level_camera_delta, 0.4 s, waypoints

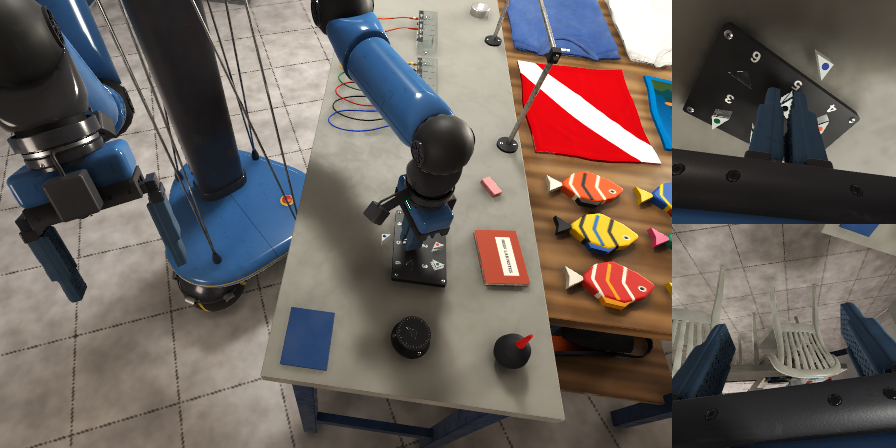R -206 388 201, 23 85 -47, 92 -4 38, 94. L 146 596 370, 0 100 0, -30 0 95, 9. Camera 623, 2 83 56, 100 -3 0

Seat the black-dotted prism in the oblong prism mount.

R499500500500500500500 L500502500500500500491
